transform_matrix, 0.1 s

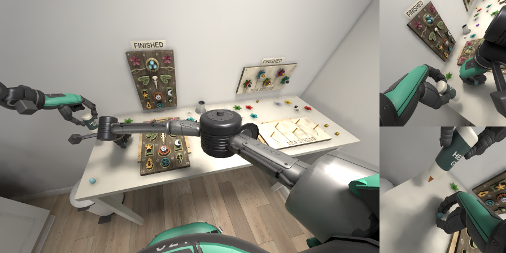R 516 201 20, -1 1 -100, 98 18 0, 18, tips 15 30 124, 24 63 125, 7 64 126, -10 40 66, -22 39 59. L 542 287 162, 9 -7 -99, -75 65 -11, 28, tips 15 -25 124, 24 -68 125, 6 -68 125, -10 -43 55, -22 -42 51. Base. Head -12 42. Camera 111 -17 498, 68 -15 -72, -21 -98 1
right matrix: -0.175 0.984 -0.006 0.516 0.984 0.175 0.007 0.201 0.008 -0.005 -1.000 0.020; gripper: 0.018; thumb: 0.015 0.030 0.124; index: 0.024 0.063 0.125; middle: 0.007 0.064 0.126; ring: -0.010 0.040 0.066; little: -0.022 0.039 0.059
left matrix: -0.651 -0.754 0.086 0.542 -0.759 0.647 -0.074 0.287 0.000 -0.113 -0.994 0.162; gripper: 0.028; thumb: 0.015 -0.025 0.124; index: 0.024 -0.068 0.125; middle: 0.006 -0.068 0.125; ring: -0.010 -0.043 0.055; little: -0.022 -0.042 0.051
base: 0.000 0.000 0.000
head: -0.210 0.736

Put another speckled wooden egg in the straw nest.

right matrix: -0.176 0.984 -0.006 0.516 0.984 0.176 0.007 0.202 0.008 -0.005 -1.000 0.020; gripper: 0.015; thumb: 0.015 0.032 0.124; index: 0.024 0.061 0.125; middle: 0.007 0.061 0.126; little: -0.021 0.039 0.059
left gripper: 0.013; thumb: 0.015 -0.034 0.122; index: 0.022 -0.063 0.124; middle: 0.006 -0.065 0.124; little: -0.021 -0.041 0.052
head: -0.210 0.734
